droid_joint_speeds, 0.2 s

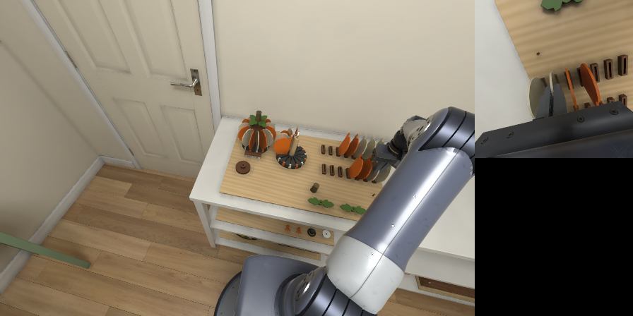R joints 28 60 57 0 62 -28, 583 -274 930, 2 0 -100, 0 100 0, 3. Torso joints 570. Base. Camera 15 169 1589, 60 14 -79, 22 -97 0

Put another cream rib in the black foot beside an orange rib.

[0.00, -0.06, 0.00, 0.00, 0.06, 0.00, 1.00, 0.000, 0.000, 0.000, 0.00]
